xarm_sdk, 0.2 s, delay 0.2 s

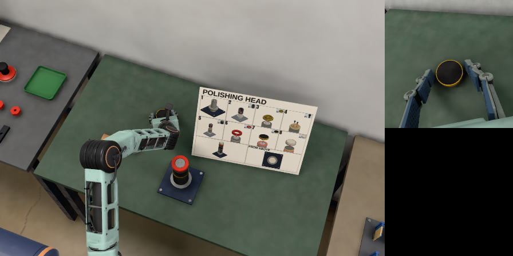R 725 13 28, 68 27 -68, 38 -93 0, 69. Base. Camera -153 -289 1614, 47 10 -88, 20 -98 0
arm.set_servo_cartesian([725.2, 13.0, 27.9, 179.9, -46.9, 22.2])
arm.set_gripper_position(425)
base.move(0.0, 0.0, 0.0)

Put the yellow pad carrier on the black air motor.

arm.set_servo_cartesian([725.0, 12.9, 27.8, 179.8, -46.8, 22.2])
arm.set_gripper_position(284)
